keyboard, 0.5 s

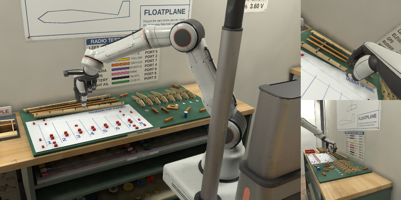R -300 599 1342, -4 100 8, -43 -9 90, 25, tips 22 43 177, 33 90 178, 9 90 178, -14 57 94, -30 55 84. Camera 669, 2 40 92, 100 -4 0

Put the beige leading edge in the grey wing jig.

> a4 f14 s3
